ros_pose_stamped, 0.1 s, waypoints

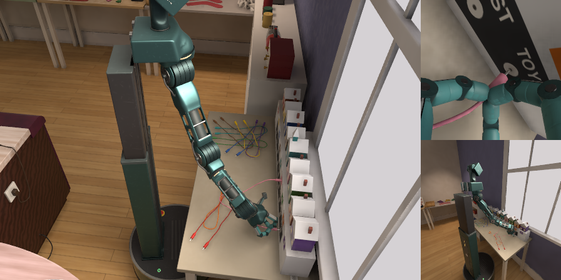R 452 -327 50, 64 -14 -75, 18 -92 33, 1, tips 0 -11 137, 4 3 134, -10 6 137. Base. Camera 105 -1119 1309, 7 74 -67, 100 -8 2
pose: {position: {x: 0.4519, y: -0.3266, z: 0.0496}, orientation: {x: 0.925, y: 0.145, z: 0.326, w: 0.128}}
gripper: {position: 0.0012}
thumb: {thumb_x: 0.0000, thumb_y: -0.0105, thumb_z: 0.1371}
index: {index_x: 0.0044, index_y: 0.0025, index_z: 0.1341}
middle: {middle_x: -0.0096, middle_y: 0.0055, middle_z: 0.1372}
base: {forward: 0.0000, left: 0.0000, turn_left: 0.000}

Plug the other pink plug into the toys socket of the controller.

pose: {position: {x: 0.4579, y: -0.3289, z: 0.0488}, orientation: {x: 0.922, y: 0.148, z: 0.334, w: 0.128}}
gripper: {position: 0.0000}
thumb: {thumb_x: 0.0000, thumb_y: -0.0026, thumb_z: 0.1311}
index: {index_x: -0.0018, index_y: -0.0005, index_z: 0.1298}
middle: {middle_x: 0.0004, middle_y: -0.0005, middle_z: 0.1291}
base: {forward: 0.0002, left: 0.0000, turn_left: 0.000}
